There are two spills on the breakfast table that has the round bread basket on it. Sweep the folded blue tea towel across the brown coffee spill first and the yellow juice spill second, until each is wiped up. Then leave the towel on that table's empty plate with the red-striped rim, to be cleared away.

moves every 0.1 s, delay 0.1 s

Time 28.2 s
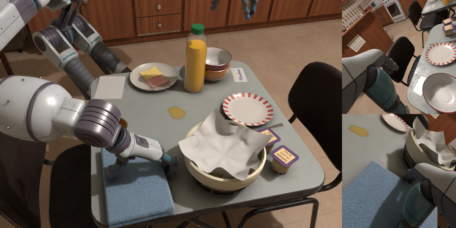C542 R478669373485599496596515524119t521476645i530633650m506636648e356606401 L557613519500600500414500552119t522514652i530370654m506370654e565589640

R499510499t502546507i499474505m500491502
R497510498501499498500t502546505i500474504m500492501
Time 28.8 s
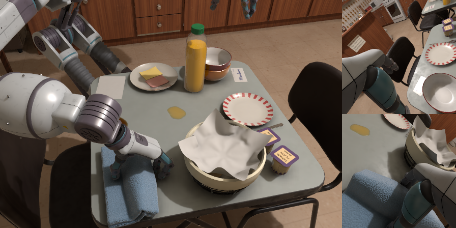C542 R476667372480598494595520524093t521498653i530603657m506620653e357605400 L557613519500600500414500552119t522514652i530370654m506370654e565589640

R499511499502499496500t501488496i500512497m500499499
R498510499502499496500t502505499i500502497m500495499
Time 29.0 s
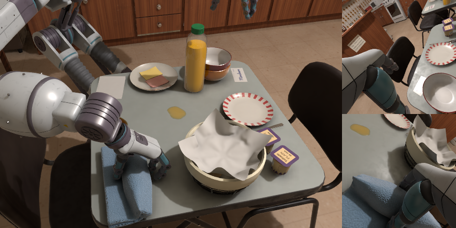C542 R475666372479598494595522523084t520503656i530600659m506615655e357605400 L557613519500600500414500552119t522514652i530370654m506370654e565589640

R496509499501499497500t502525501i500486498m500488499
R494507498501500498500t502540502i500478498m500485499
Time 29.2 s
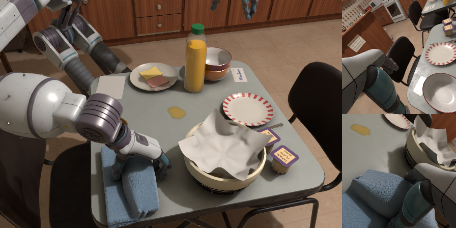C542 R476667372479598495595521524091t521499653i530606656m506614654e357605400 L558613519500600500414500552119t522514652i530370654m506370654e565589640

R495508498501500498500t501499499i500515499m500505500
R497510499501500498500t501496497i500521499m500505501
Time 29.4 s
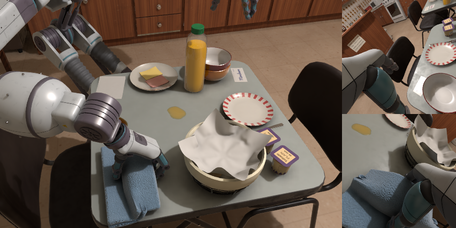C542 R474666372478597494594523524072t520507656i530594655m506605654e357605400 L557613519500600500414500552119t522514652i530370654m506370654e565589640

R498511499t501494496i500524498m500507501
R495508498501500499500t501497499i500503499m500496500
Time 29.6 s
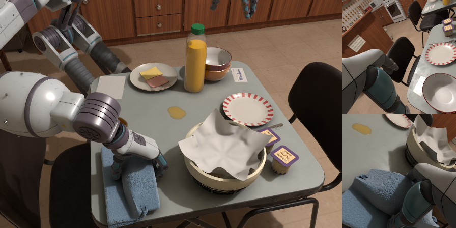C542 R474667372478597494594523524084t520505654i530610655m506611654e357605400 L557613519500600500414500552119t522514652i530370654m506370654e565589640

R493506498501500499500t501519501i500482500m500488499
R494506498500500500500t501514502i500482501m500491499
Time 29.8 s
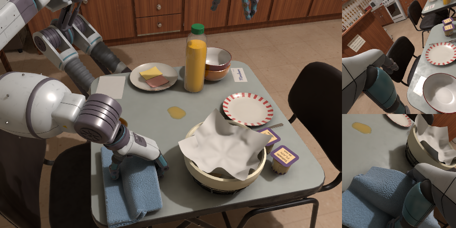C542 R474667372477597494594524524091t521502652i530617654m506611655e357604400 L558613519500600500414500552119t522514652i530370654m506370654e565589640

R494507498t501509501m500494500
R496509499501499499500t501509500i500494500m500495500
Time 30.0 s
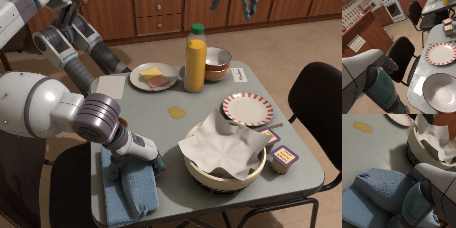C542 R472667371476597494594525523073t521508653i530601655m506602654e356604400 L557613519500600500414500552119t522514652i530370654m506370654e565589640

R495509499501499499500t501510500i500494499m500495500
R495508499501500500500t501512500i500493499m500494500
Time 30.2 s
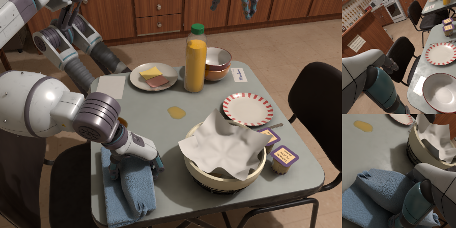C542 R472667371475596493594526524069t521510654i530599655m506600654e356604400 L558613519500600500414500552119t522514652i530370654m506370654e565589640

R494508498t501514499i500493499m500494499
R495508498500500499500t502514499i500492500m500494500
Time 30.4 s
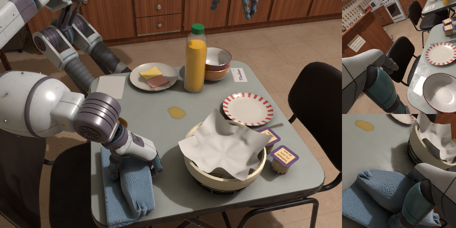C542 R471667371473596493593528524062t521513653i530595654m506596654e357604400 L558613519500600500414500552119t522514652i530370654m506370654e565589640

Rt502516498i500492499m500494499
R498508499t501516499i500492499m500493500
